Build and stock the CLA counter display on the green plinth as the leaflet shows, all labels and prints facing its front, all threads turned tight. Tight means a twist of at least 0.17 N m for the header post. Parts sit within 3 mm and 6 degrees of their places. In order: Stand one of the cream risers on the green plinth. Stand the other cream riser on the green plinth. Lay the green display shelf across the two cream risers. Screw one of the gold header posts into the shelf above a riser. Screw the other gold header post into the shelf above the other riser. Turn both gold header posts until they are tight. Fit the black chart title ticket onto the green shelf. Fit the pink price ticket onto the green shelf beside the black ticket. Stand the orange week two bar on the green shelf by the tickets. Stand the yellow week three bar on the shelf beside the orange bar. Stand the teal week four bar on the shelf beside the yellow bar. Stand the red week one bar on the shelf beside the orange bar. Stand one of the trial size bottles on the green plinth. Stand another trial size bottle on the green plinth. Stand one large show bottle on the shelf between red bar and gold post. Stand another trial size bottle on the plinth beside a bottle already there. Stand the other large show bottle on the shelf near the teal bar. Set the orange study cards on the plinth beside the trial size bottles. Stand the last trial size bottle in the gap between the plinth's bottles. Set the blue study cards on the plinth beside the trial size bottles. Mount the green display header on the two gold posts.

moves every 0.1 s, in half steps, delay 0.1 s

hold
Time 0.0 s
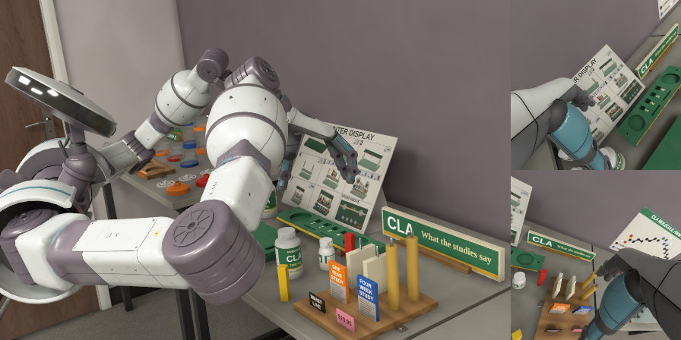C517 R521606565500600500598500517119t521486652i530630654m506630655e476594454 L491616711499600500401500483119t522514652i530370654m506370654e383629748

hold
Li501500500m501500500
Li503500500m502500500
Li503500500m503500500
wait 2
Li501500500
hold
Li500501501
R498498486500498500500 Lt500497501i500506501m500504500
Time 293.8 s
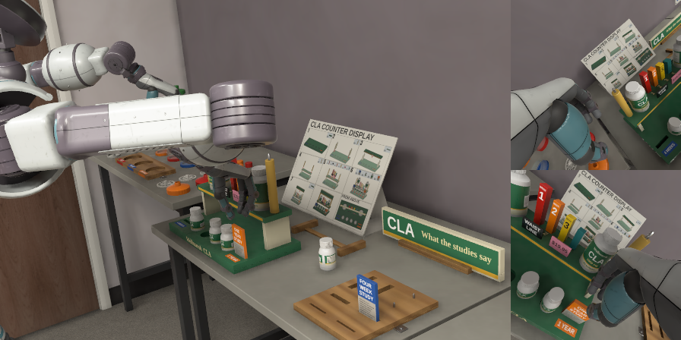C517 R473642641504600499583497555016t521540653i534576655m509576655e487555521 L417606740500600500404500470049t522477653i534408655m509408654e279563754

R513382496e484440468
R521384495500498500500e480442465
R540392487500494502500i500499500e476450453
R559406481500492502500
R584444474500490502500
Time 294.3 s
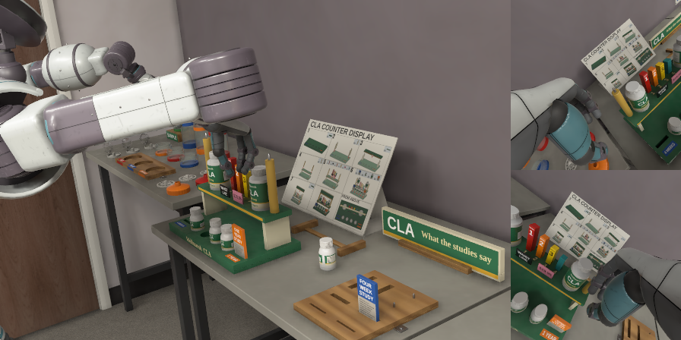C517 R478613639503600500581498558016t522540653i534576655m509576655e481542510 L417606741500600500404500470049t522477653i534408655m509408654e279563754

R600480470500486502500
R607520467500486502500e483530443
R601548468500486500500e486532454
R592570471500488500500e492538469
R584580474502490500500e495538477
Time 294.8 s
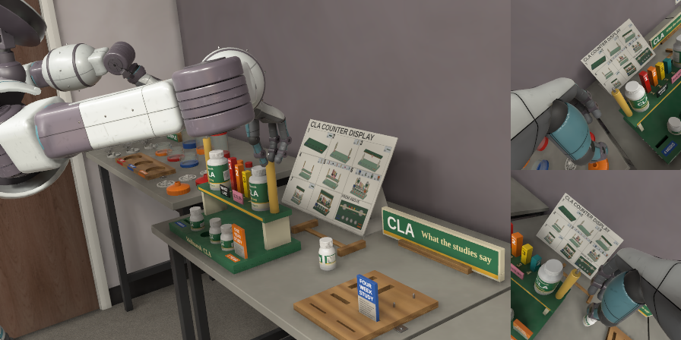C517 R505616630502600499573499568015t521540653i534575655m509576655e478549497 L417606740500600500404500470049t522477653i534408655m509408654e279563754

R578588475502490500500e498538486
R571594477502490500500e501536494
R565600480500492500500
R559604481500492500500
R550606484
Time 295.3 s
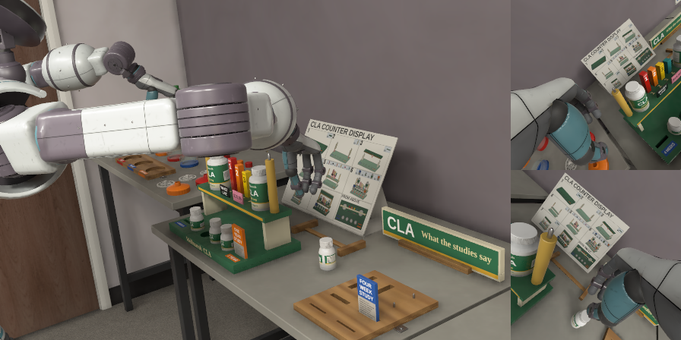C517 R522637625501600499568500573015t521540653i534575655m509576655e478558496 L417606740500600500404500470049t522477653i534408655m509408654e279563754

R540604487502494498500e508534513
R525592493
R513570496
R502542498
R500516500500500500500
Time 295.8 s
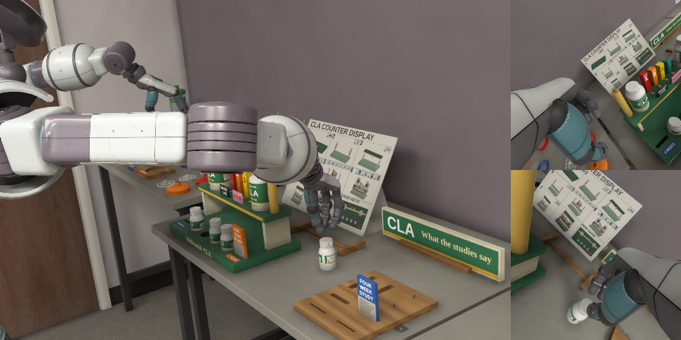C517 R530659622501600500566500576015t521540653i534575655m509576655e480565499 L417606740500600500404500470049t522477653i534408655m509408654e279563754

hold
hold
R498500500
hold
R500500500t500497500i500504500m500503500
R500502500t500493500i500507500m500506500
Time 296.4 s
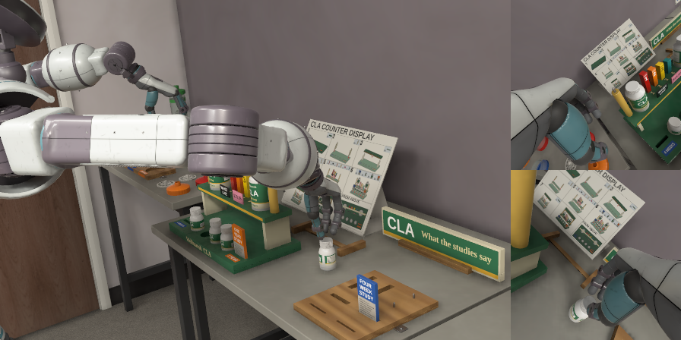C517 R529660622501600500565500576017t521540653i534576655m509577655e480565499 L417606740500600500404500470049t522477653i534408655m509408654e279563754

Rt500490500i500510500m500509500
R500500500t500489500i500510500m500510500
Rt500492500i500508500m500508500
R500496500
R500496500
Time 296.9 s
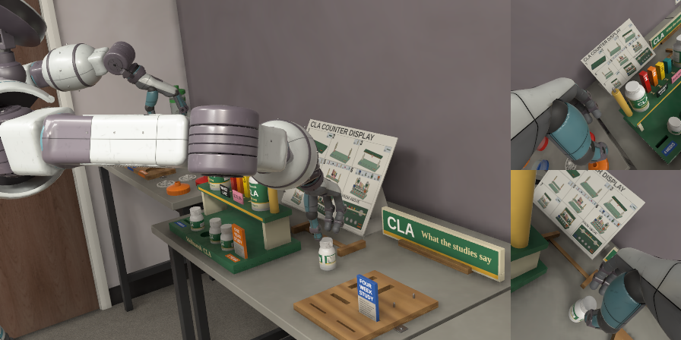C517 R529660622501600500565500576043t521527653i534590655m509590655e480565499 L417606740500600500404500470049t522477653i534408655m509408654e279563754

R500496500
R500508500
R500528502
R500542502
R500542500e505512511
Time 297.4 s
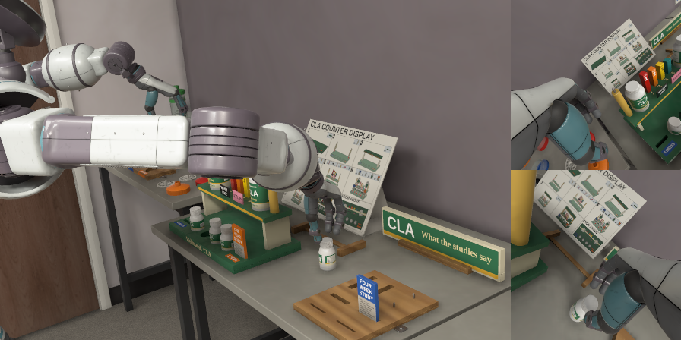C517 R529664623501600500565500576044t521526653i534590655m509590655e481567500 L417606740500600500405500470049t522477653i534408655m509408654e279563754

R500526500
R498512500
hold
hold
hold
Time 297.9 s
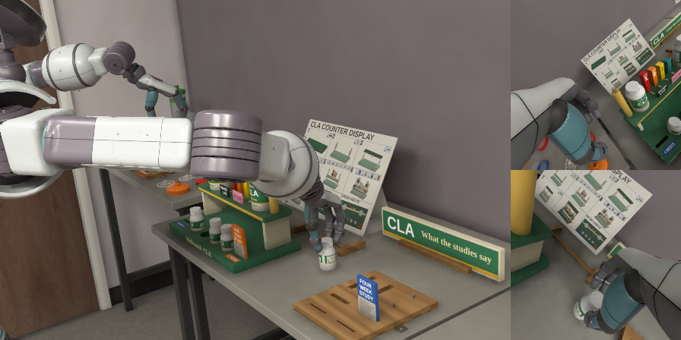C517 R529667623501600500565500576044t521526653i534590655m509590655e481568501 L417606740500600500404500470049t522477653i534408655m509408654e279563754

Rt500505500i500496500m500496500
Rt500506500i500494500m500494500
Rt500506500m500494500
Rt500505500i500494500m500494500
Rt500504500i500494500m500494500
Rt500504500i500494500m500494500
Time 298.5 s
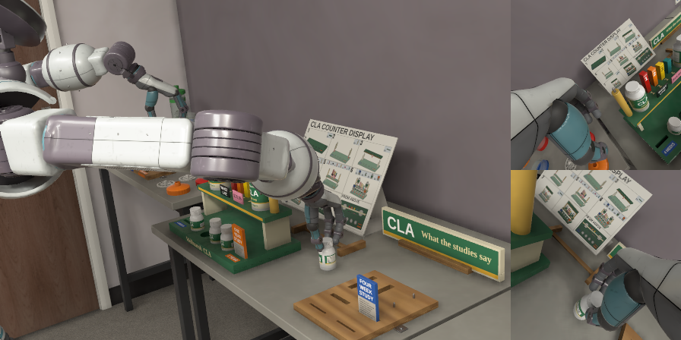C517 R529667623501600500565500576029t521533653i534582655m509582655e481568501 L417606740500600500404500470049t522477653i534408655m509408654e279563754

Rt500499500i500494500m500499500
Rt500506498i499497499m500497498
Rt501513497i499496498m500494497
Rt502516496i499495498m500493497
R502486500t501512497i499496498m500495498
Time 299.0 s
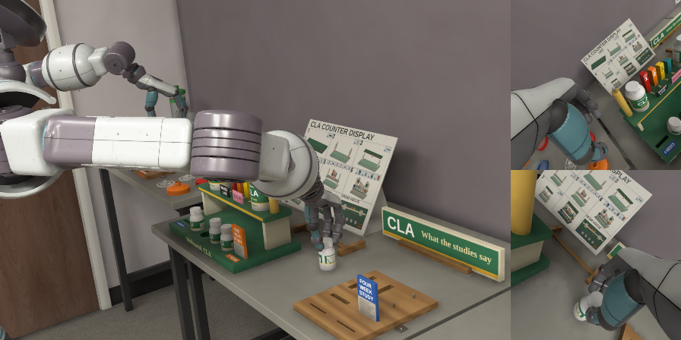C517 R529668623501600500565500576025t521534653i534579655m509580654e481568501 L417606740500600500404500470049t522477653i534408655m509408654e279563754

R500462500
R500430500i499495499
R498408498m499494498e490462481
R500392500t501512497i499494499m499493498e489454478
R500386500t501513497i499493498e488458480
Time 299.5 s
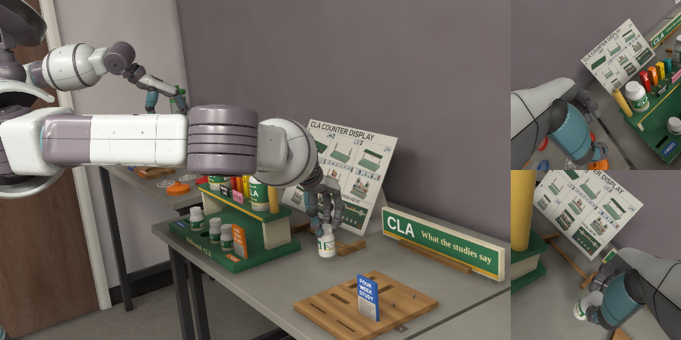C517 R529650622501600500566499576024t522535653i534580655m509580655e479561497 L417606740500600500404500470049t522477653i534408655m509408654e279563754

R500384500t501515496m500492497e488460482
R500384500i499492498e490462487
R496384503500496500500e491458493
R491388507500492500500
R486384512500486500500
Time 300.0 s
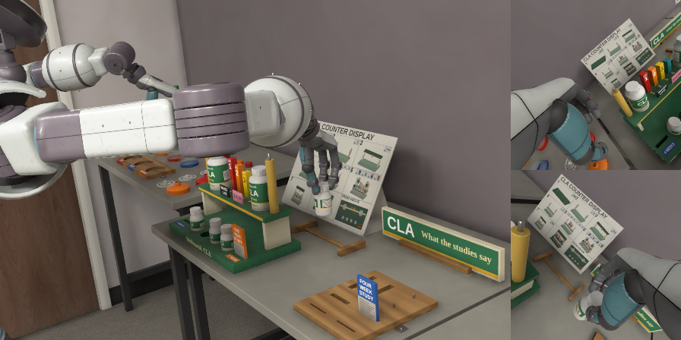C517 R528623623501600501564499577024t522535653i534579655m509580654e476551493 L417606740500600500404500470049t522477653i534408655m509408654e279563754

R476392517498478502500
R465396526498466502500e501468510
R453402535500456500500e504468519 Le500494500
R440414545500446500500e509474527
R429434552498434502500e517486540
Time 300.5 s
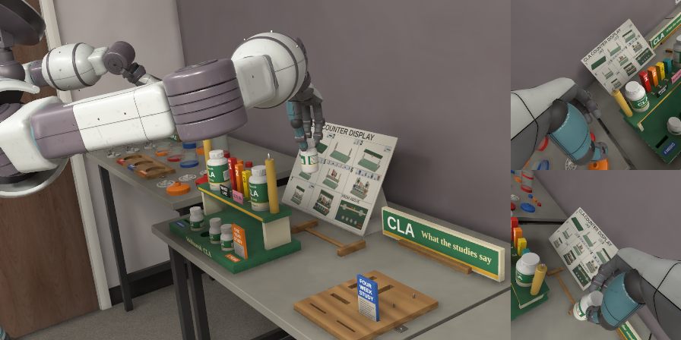C517 R520596629502600501541499591024t522535653i534579655m509580654e476544496 L417606740500600500404500470049t522477653i534408655m509408654e279563754

R422444559500426502500e522486553
R413464564500420502500
R409482567500416502500
R409496569500412502500
R409512569498414502500e537516609
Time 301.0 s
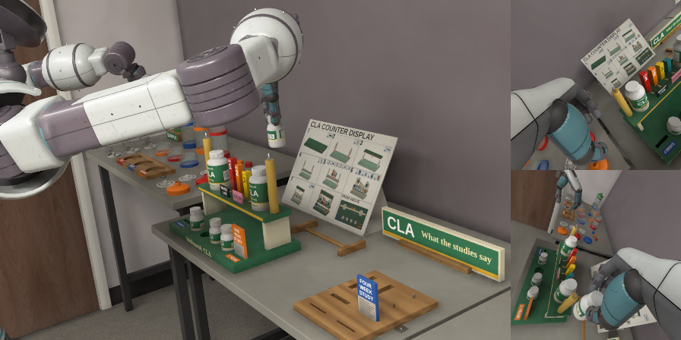C517 R496585646502600501467500594024t522535653i534579655m509580654e483544513 L417606740500600500404500470049t522477653i534408655m509408654e279563754

R409526569498414502500e532516613
R409536567498418502500e528518618
R411552564498420502500e525532626
R416556562498422502500e517532623
R420566559498426502500e511536624
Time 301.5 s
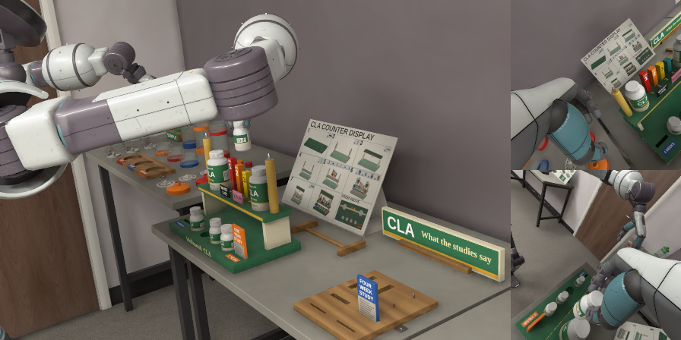C517 R476593661502600501416501554024t522535653i534579655m509580654e490550543 L417606740500600500405500470049t522477653i534408655m509408654e279563754

R427572555500432502500e505540622
R429578550498436502500e498540613
R436582546498442500500e493542608
R440586543500446498500e488542599
R447598538500452500500e487550589
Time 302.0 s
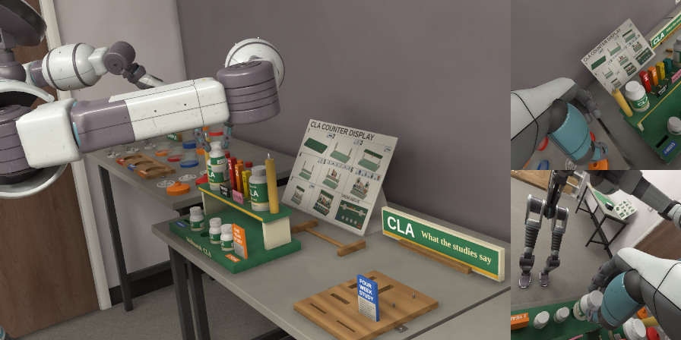C517 R458613674501600501400501500024t522535653i534579655m509580654e489561571 L417606740500600500404500470049t522477653i534408655m509408654e279562754

R453598535500458500500e484548581
R460604527500464500500e483552570 L500500500
R467604524500470498500e483552558
R476608517500476498500e482554548
R482606514500482498500e483554536
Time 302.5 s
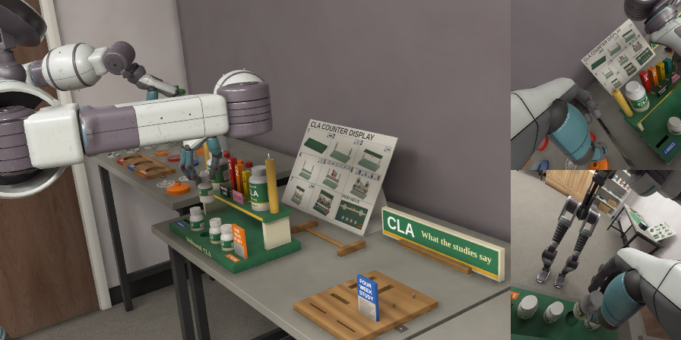C517 R447642682501600500406501465024t522535653i534579655m509580654e485574588 L417606741500600500404500470049t522477653i534408655m509408654e279563754

R489592509500490500500e487546525
R494580503500496500500e492540513
R498550502
R498522500
hold
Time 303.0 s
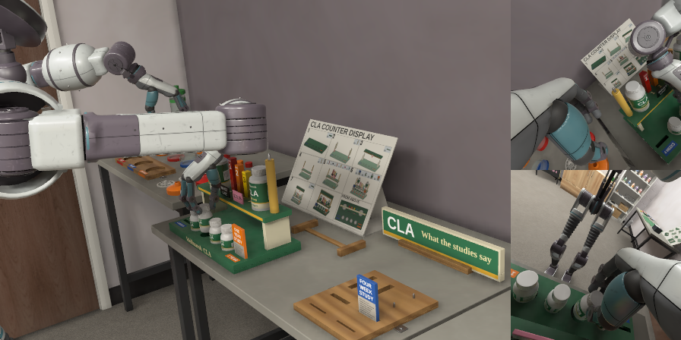C517 R445659684501600500408501460024t522535653i534579655m509580654e483583592 L417606741500600500404500470049t522477653i534408655m509408654e279563754

hold
hold
R502502500500498502500
R504506502498498502500
R502508502498500502500
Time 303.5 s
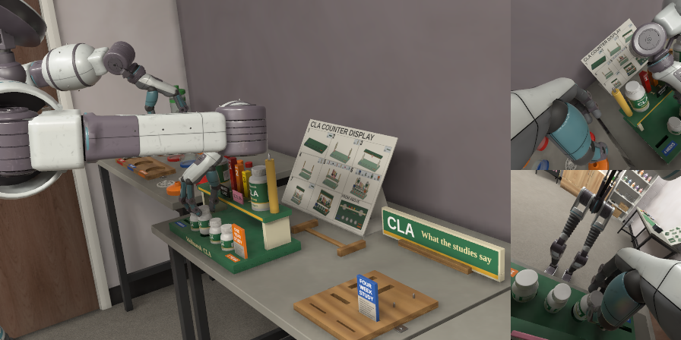C517 R445659684500600500409500459024t522535653i534579655m509580654e483583592 L417606740500600500404500470049t522477653i534408655m509408654e279563754

R500508502
R500510500
R500510500
R500508500
hold
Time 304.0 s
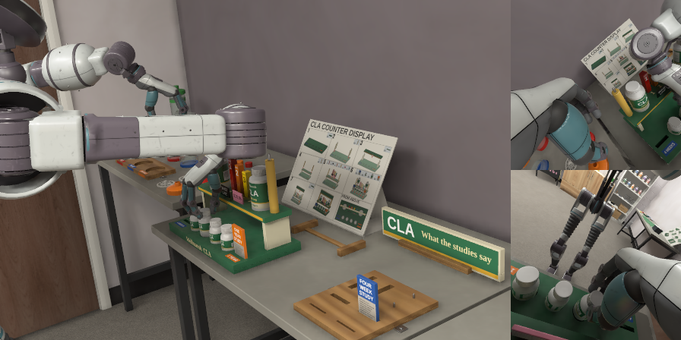C517 R445662684500600499408500460024t522535653i534579655m509580654e482585593 L417606740500600500404500470049t522477653i534408655m509408654e279563754

hold
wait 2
R500510500
R500520500
R500518500
hold
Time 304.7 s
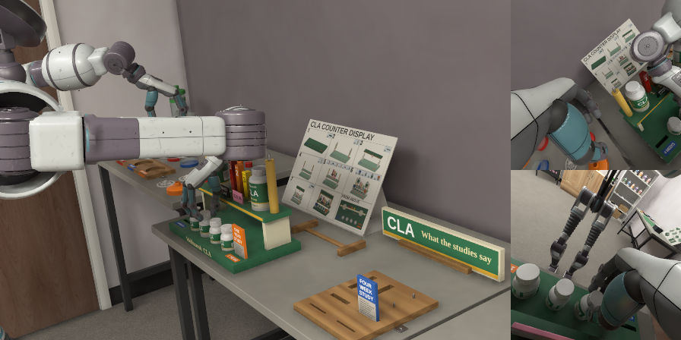C517 R445665684500600499408500460024t522535653i534579655m509580654e482587593 L417606740500600500404500470049t522477653i534408655m509408654e279563754

hold
hold
hold
R500502500t500511497i499495498m500495498 L486498516
Rt500504499i500498499m500498499 L467496536
Rt500499500i500501500m500501500 L448494558
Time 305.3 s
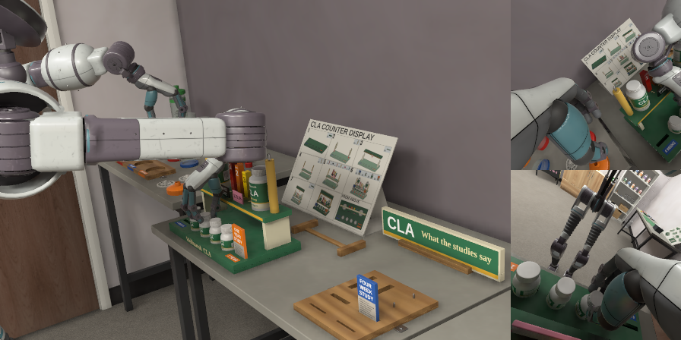C517 R446665684500600500408500460025t522535653i534579654m509580654e482587593 L414606744500600500405500470049t522477653i534408655m509408654e275563753

L437494569
R500500500i500501500m500501500 L432496574
R500498500t500499500i500501500m500501500 L437500571
R500496500t500497500i500503500m500503500 L453504555
R500492500t500494500i499508500m500506500 L467508538
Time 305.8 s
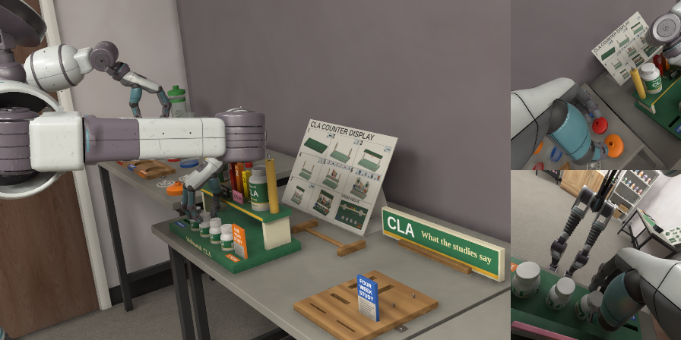C517 R445664684500600500408500460030t521532653i534581655m509582655e482587593 L399605761500600500404500470049t522477653i534408655m509408654e260566747

R502476500i499506500e502482500 L483508520
R502454498t500498500m500503500e504470497
R505424495500504500500t500501500e510456485 L500500500
R510406485500510500500e518452472
R524400469500520500500e525448443
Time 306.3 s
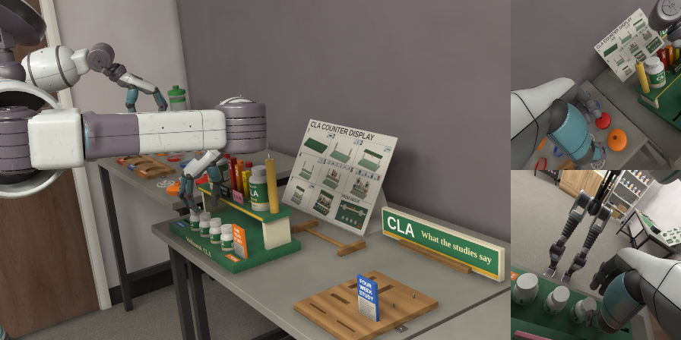C517 R446650683500600500407500463039t522529653i534587655m509587655e484578590 L396606763500600500404500470049t522477653i534408655m509408654e259566746

R536410450500532502500e529454415
R553424434500544502500e530462385
R560444421500550502500e529472367
R567462414500556502500e522482354
R569470412500558502500e511484346
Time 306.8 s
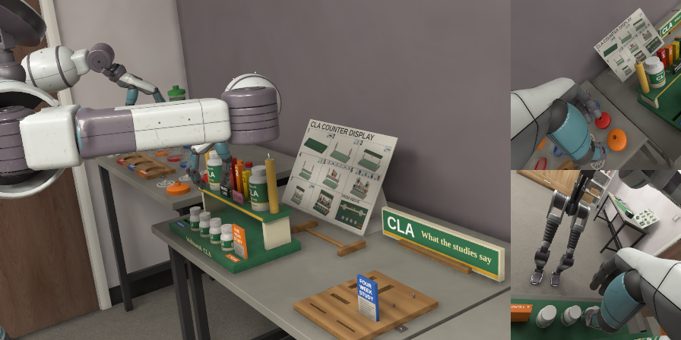C517 R459633666500600500400500500038t522529653i534587655m509587655e491569561 L396607763500600500404500470049t522477653i534408655m509408654e259566746

R570480410500560502500e501488345
R568490408500560500500e491490346
R568498406500560500500e482496351
R572496408502560500500e474494356
R570506408500560502500e467498363
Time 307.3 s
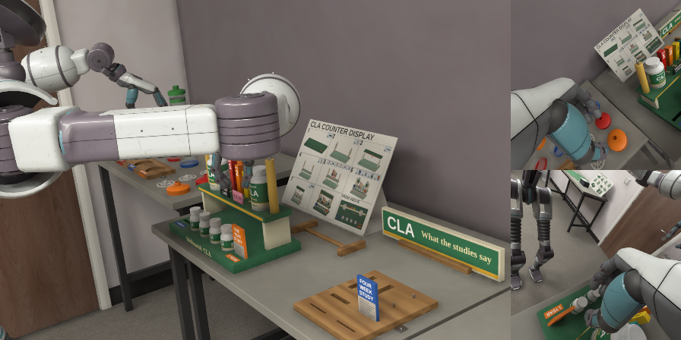C517 R477630642500600501414500551038t522529653i534587655m509587655e488566522 L396606763500600500405500470049t522477653i534408655m509408654e258566746

R570508408500560500500e460498370
R570510408500560500500e453498375
R570512408500560500500e448500383
R570514410500560500500e445500390
R570516410500560498500e442500398
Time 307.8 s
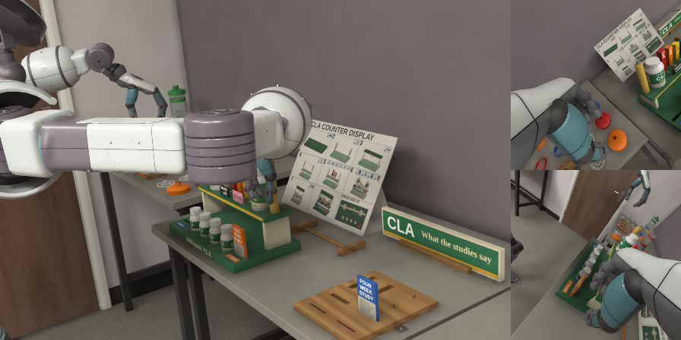C517 R495632619500600501453499588038t522529653i534587655m509587655e476566491 L396606763500600500405500470049t522477653i534408655m509408654e258566746

R568522410500560498500e439504404
R570520410500560498500e438504412
R568524410500560500500e443506426
R567524412500558500500e446504435
R567524412500558498500
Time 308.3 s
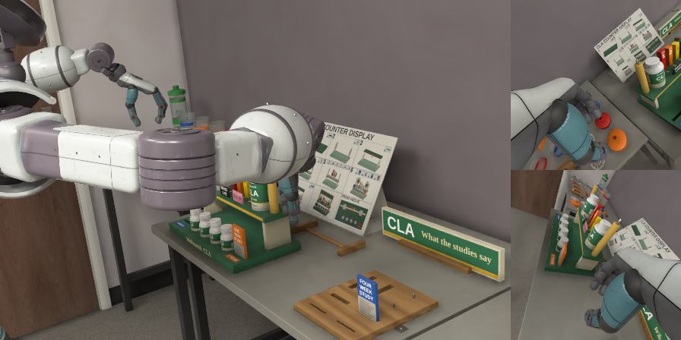C517 R512638595500600501504499600038t522529653i534587655m509587655e461567471 L396606763500600500405500470049t522477653i534408655m509408654e258565746

R569528412500558498500
R569530412498560498500
R567530414498560498500
R567532414498558498500
R567534414498558498500 L500500500
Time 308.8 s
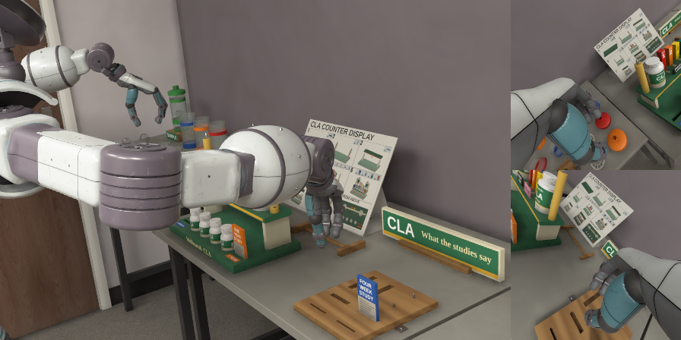C517 R530645572500600501554499584038t522529653i534587655m509587655e450569460 L396606763500600500404500470049t522477653i534408655m509408654e259566746

R567536416498556498500
R562536419498554498500
R550532436498544498500
R538526454498532498500
R521516476498516498500
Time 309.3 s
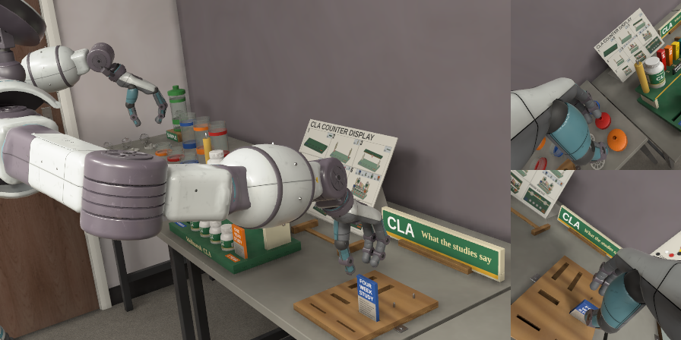C517 R543654554500600501584500555038t522529653i534587655m509587655e447570457 L396606763500600500405500470049t522477653i534408655m509408654e258566746

hold
hold
hold
R500500500500500500500
R500504500t500501500i500499500m500498500
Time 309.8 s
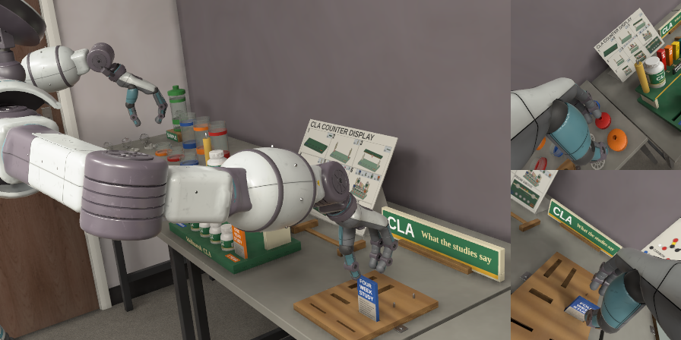C517 R544654553501600500585499553038t522529653i534587655m509587655e447570457 L396606763500600500405500470049t522477653i534408655m509408654e258566746

R500520500t500504500i500495500m500495500
R500536500t500504500m500495500
R500540500t500504500i500495500m500495500
R500534500t500503500i500496500m500496500
R500520502t500503500i500497500
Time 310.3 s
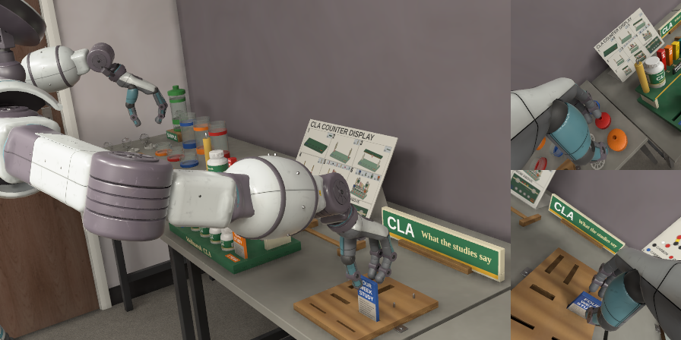C517 R544661553501600500585499553027t522534653i534581655m509581655e448571458 L396606763500600500405500470049t522477653i534408655m509408654e259566746

Rt499500500i500499500m500499500
Rt500505499i500497499m500497499
Rt500502500i500499500m500499500
Rt500503500i500499500m500498500
Rt500498501
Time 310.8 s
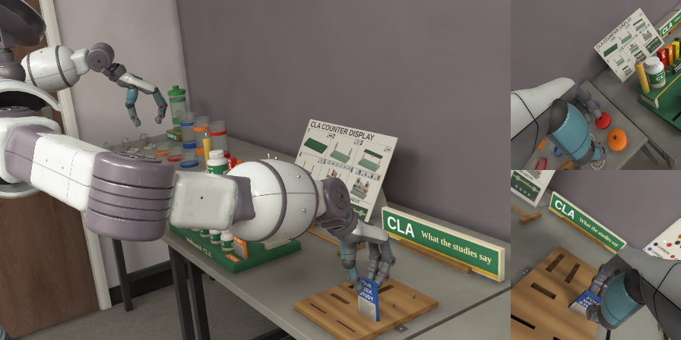C517 R544663553501600500585499553020t522537653i534578654m509577654e448571458 L396606763500600500405500470049t522477653i534408655m509408654e259566746

Rt500502500i500497500m500496500
Rt500504500i500496500m500495500
Rt500505500i500496500m500495500
Rt500504500i500496500m500495500
Rt500504500i500496500m500495500
Rt500504500i500495500m500495500
